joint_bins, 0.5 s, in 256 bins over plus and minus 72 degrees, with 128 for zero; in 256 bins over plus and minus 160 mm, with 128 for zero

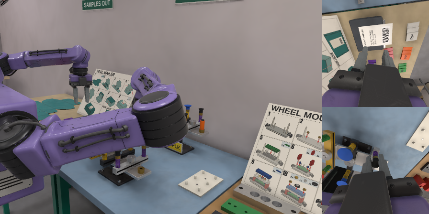R joints 119 54 74 114 -36 -110 60, 448 -195 129, 0 1 -100, 54 -84 -1, 20. L joints 127 60 67 101 -31 -119 -26, 488 297 171, 0 0 -100, -97 26 0, 40. Torso joints 676. Base. Camera -80 -779 477, 69 67 -27, 70 -71 4

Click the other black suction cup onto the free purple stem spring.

128 128 128 128 127 129 128 82 128 128 128 128 128 128 128 109 128 128 128 128
